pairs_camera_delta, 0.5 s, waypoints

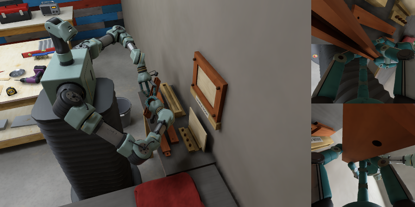R -37 -21 1390, -41 -41 81, -56 -59 -58, 26, tips 0 -52 147, 5 3 147, -5 3 147. L -41 -55 1439, 27 95 16, 82 -14 -56, 22, tips 0 39 147, 8 -4 147, -8 -4 147. Base. Camera 1841, -5 -76 -65

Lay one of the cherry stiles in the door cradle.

R: position x=+0 y=+0 z=+0 rotation rx=+0.2 ry=+0.1 rz=-0.1 grip=+12 thumb thumb_x=+0 thumb_y=+28 thumb_z=-5 index index_x=-29 index_y=-17 index_z=-26 middle middle_x=+30 middle_y=-17 middle_z=-26 | L: position x=+2 y=+2 z=+0 rotation rx=-0.1 ry=-0.4 rz=-0.4 grip=-20 thumb thumb_x=+0 thumb_y=-5 thumb_z=+0 index index_x=-4 index_y=+2 index_z=+0 middle middle_x=+4 middle_y=+2 middle_z=+0 | base forward=+0 left=+0 turn_left=+0.0
